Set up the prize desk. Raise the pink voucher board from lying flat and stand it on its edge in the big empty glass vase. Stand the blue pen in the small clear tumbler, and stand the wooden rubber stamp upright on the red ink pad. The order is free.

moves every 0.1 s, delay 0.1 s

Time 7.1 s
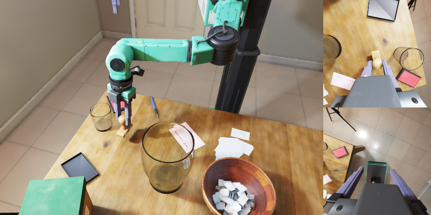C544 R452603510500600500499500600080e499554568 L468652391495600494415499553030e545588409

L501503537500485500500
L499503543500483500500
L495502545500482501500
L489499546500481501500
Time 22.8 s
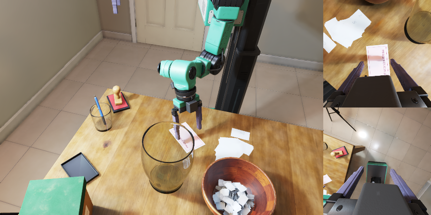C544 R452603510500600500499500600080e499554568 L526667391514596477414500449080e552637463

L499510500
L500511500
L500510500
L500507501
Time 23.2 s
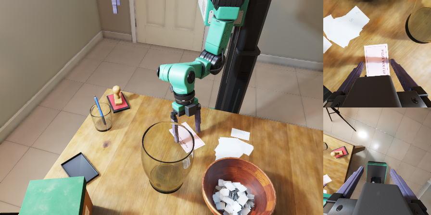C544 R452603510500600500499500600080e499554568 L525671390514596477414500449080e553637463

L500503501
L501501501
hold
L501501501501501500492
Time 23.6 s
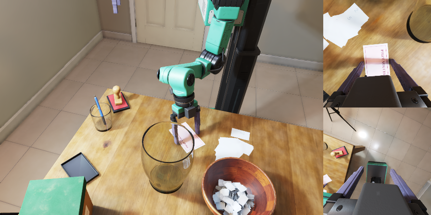C544 R453603510500600500499500600080e499554568 L525673390513596477414500449080e553637464

hold
L501501501500500500500
hold
hold
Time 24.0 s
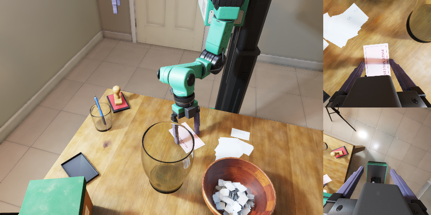C544 R453603510500600500499500600080e499554568 L525673390513596477414500450075e553637464

L501501501500500500496
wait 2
L501498501
L500495502501501500500
L495491508500504500500
L489489515500507500500
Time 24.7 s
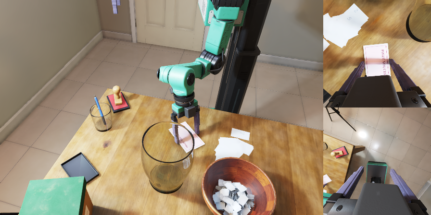C544 R452603510500600500499500600080e499554568 L525672391513597478413500451075e553637464

L482492524500511500500
L476495531500514500500
L473498535500517500500
L472499536501518500500
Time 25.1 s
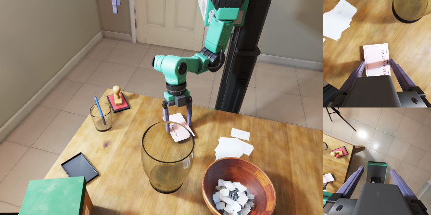C544 R452603510500600500499500600080e499554568 L516669402509596475406500467075e553637469

L472499536501517501500
L472499537500517501500e505500511
L472500537500518500500
L472500537501518500500
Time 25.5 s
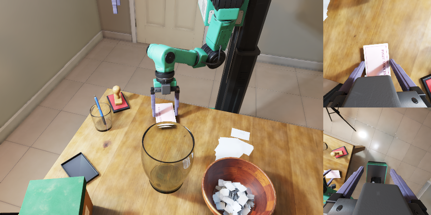C544 R452603510500600500499500600080e499554568 L503669417502596473400500493075e555637475

L472500537501517500500
L472500536500517501500
L475500532500515501500
L480502526501513500500
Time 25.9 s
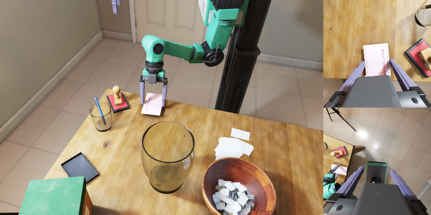C544 R452603510500600500499500600080e499554568 L491670433495596474402500519075e555637479

L488505517501508500500
L494507509500504501500
L498507503
L501504501500500500510
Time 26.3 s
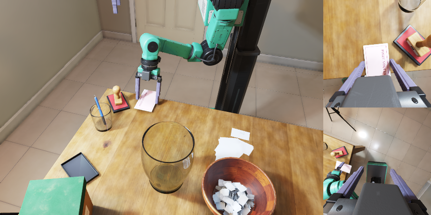C544 R452603510500600500499500600080e499554568 L486672439492596475404500529075e554636480

hold
L501500500
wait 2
L501496500
L501492500500501500500
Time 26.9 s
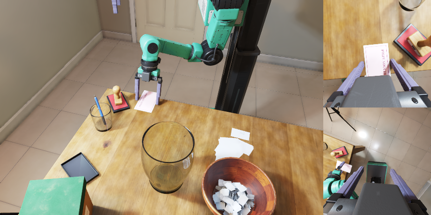C544 R452603510500600500499500600080e499554568 L486673439493597475404500529080e555636480

L502487502499502500500
L505484504497503499500
L510487508493505497500
L514492512490508495500
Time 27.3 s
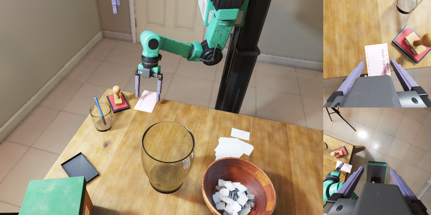C544 R452603510500600500499500600080e499554568 L486668440493596473405501532080e555636481

L516496514488510494500
L517498514487510493460
L517498515486510493460e520499494
L516498515487511493460
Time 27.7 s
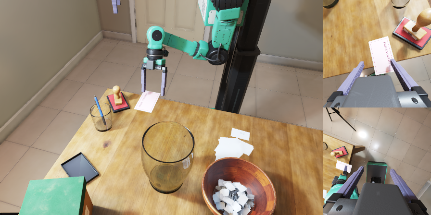C544 R453603510500600500499500600080e499554568 L493666445496591458411516543080e563636481

L517498514487511493485
L516498513487510493500e516497501
L512499511487510493500e513496506
L508500509487511493500e510498503
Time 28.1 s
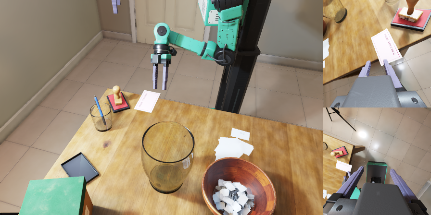C544 R453603510500600500499500600080e499554568 L499665451496581441421534551035e571635479

L504502506487511493500e507499502
L501503502487510493500e504499503
L499503501487510494500
L499503501487511494500
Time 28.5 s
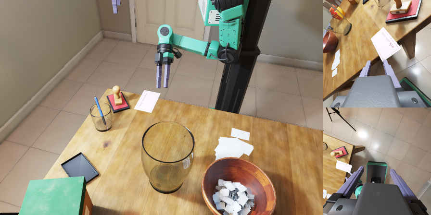C544 R453603510500600500499500600080e499554568 L501666454494568427434552554036e575634481

L499503501487511494500e502500497
L498503502487511493500e503499503
L498503503487511493500
L498503502487510494500
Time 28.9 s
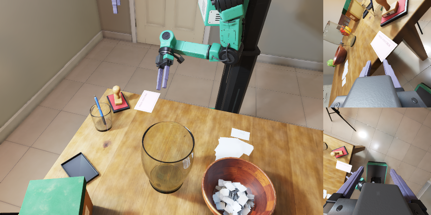C544 R453603510500600500499500600080e499554568 L500668455487553416449569552036e576634479

L498503502487510494500
L498502502487511493500
L498502502487511493500
L498503503487511494500
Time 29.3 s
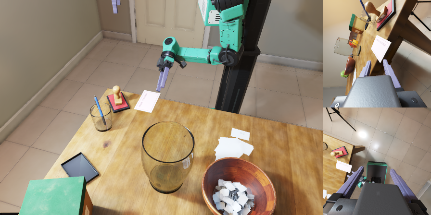C544 R452603510500600500499500600080e499554568 L499669456477537410464583543036e576635476

L498503503487511494500
L497503503487511493500
L497503503487510493500
L497503504487510494500
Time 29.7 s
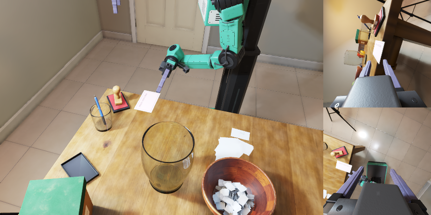C544 R453603510500600500499500600080e499554568 L498670457467524409477592532036e575635472

L498503504487511494500
L498503504487511494500
L498503504488510494500
L497503504489509494500
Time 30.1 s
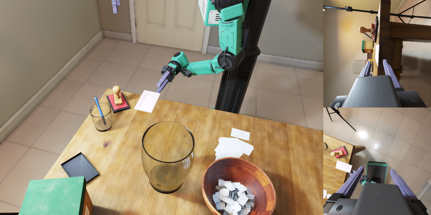C544 R452603510500600500499500600080e499554568 L496672459452508412492599513036e574636469

L498502503491507495500
L499501503495505497500
L500500501498502499500
hold
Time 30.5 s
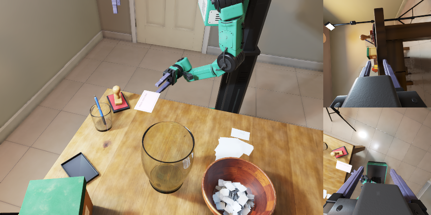C544 R452603510500600500499500600080e499554568 L495673460443501418500600501036e573636466

L501499500500500500500
hold
hold
L499499498
L497499496
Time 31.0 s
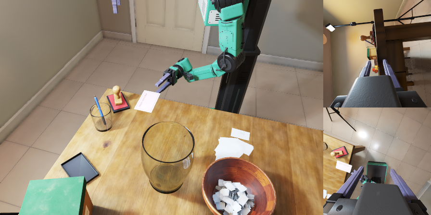C544 R453603510500600500499500600080e499554568 L495674460443500418500600500036e573636466

L495499492
L493499488
L492500486
L492500487
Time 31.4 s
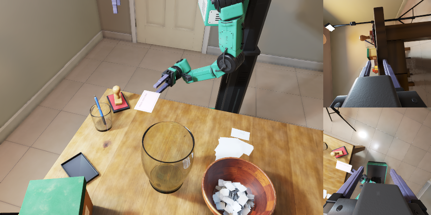C544 R452603510500600500499500600080e499554568 L493673457443500418500600500036e573636464

L494499490
L497499494
L499499497
hold
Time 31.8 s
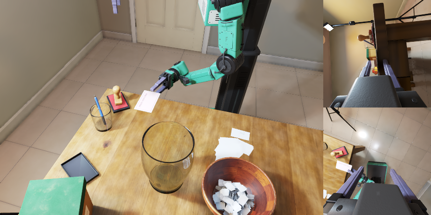C544 R452603510500600500499500600080e499554568 L490674452443500418500600500036e572636462

hold
L501499501500500500464
hold
hold
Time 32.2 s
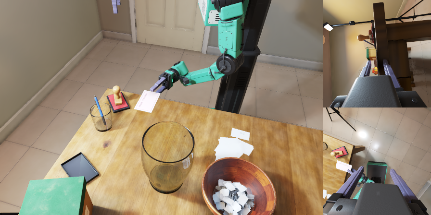C544 R452603510500600500499500600080e499554568 L490673452443500418500600500028e572636462

hold
hold
L501496500
L501491500
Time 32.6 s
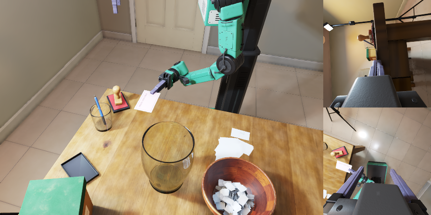C544 R452603510500600500499500600080e499554568 L490673452443500418500600500001e572636462

L501484500
L501480501
L501483501
L501488500
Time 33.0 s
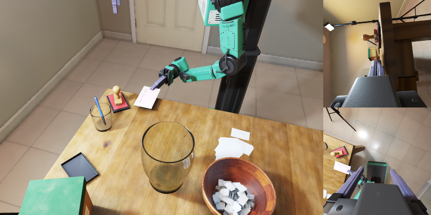C544 R453603510500600500499500600080e499554568 L490667452443501418501600501001e574635460

hold
hold
hold
hold
hold
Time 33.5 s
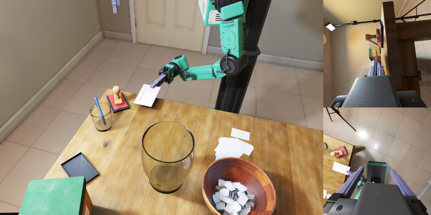C544 R453603510500600500499500600080e499554568 L490665452443500418500600500001e575635459

L500499500
hold
L500499500
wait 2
L501495496501499502500
L501489490503497505500
L500480481505495508500
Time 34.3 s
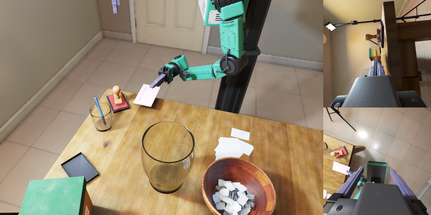C544 R452603510500600500499500600080e499554568 L490664451443500418499600501001e575635459

L500472473508494511500
L501468469509492512500
L501467467509492513500
L500467467510492514500
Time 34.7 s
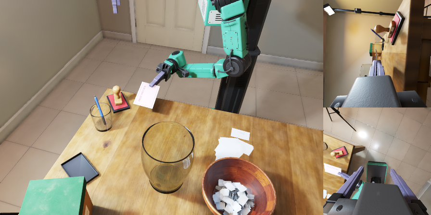C544 R452603510500600500499500600080e499554568 L489654440451502413485598511001e577633454

L500466467510492514500
L500466468509491514500
L500467468509491514500
L501467468510492514500
